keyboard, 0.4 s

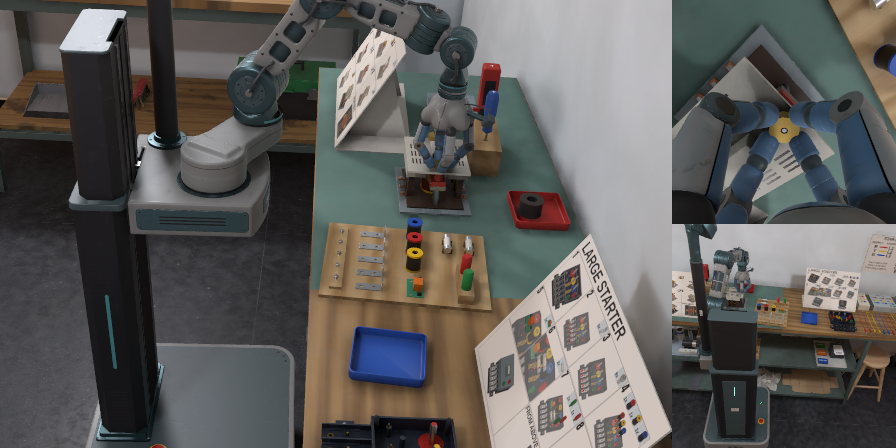R 279 895 1605, -1 100 0, -100 -1 -6, 21, tips 0 -19 157, 20 0 157, 0 20 157, -20 0 158. Base. Camera 1017, 3 55 83, 100 -6 0

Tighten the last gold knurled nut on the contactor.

> q12 z10 thumb 0 -11 3 index 15 0 5 middle 0 14 5 ring -15 0 5
